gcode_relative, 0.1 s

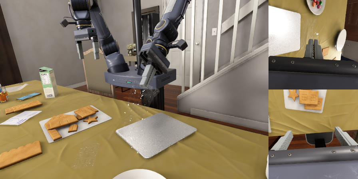R 441 63 261, 0 0 -100, 0 -100 0, 110. L 492 417 183, 73 5 -69, 68 -20 70, 2. Camera 883 708 312, -72 -63 -29, -63 77 -7

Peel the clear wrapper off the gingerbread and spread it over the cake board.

T2 G91 G1 X-12.5 Y4.0 Z-9.3 A0.0 B0.0 C0.0 S0.0
